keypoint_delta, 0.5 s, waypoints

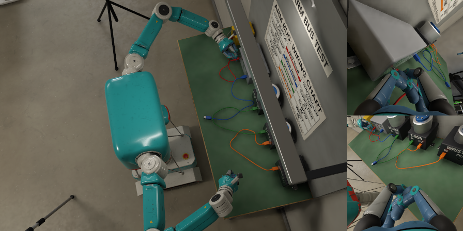R 86 1394 244, 29 67 69, 14 68 -72, 19, tips 0 9 111, -18 0 73, 0 41 123, 13 0 96. L 158 1525 893, 60 30 -74, 13 -95 -28, 8, tips 0 -8 111, -17 0 75, 0 -29 122, 13 0 97. Base. Camera 1577, -12 93 35, 99 12 0

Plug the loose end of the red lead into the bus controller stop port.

R501500500501511489497490511t500514482i500500506m500500500r502500502 L501500501501504501502494498t500485481i500500505m500486500r501500501 B500500500
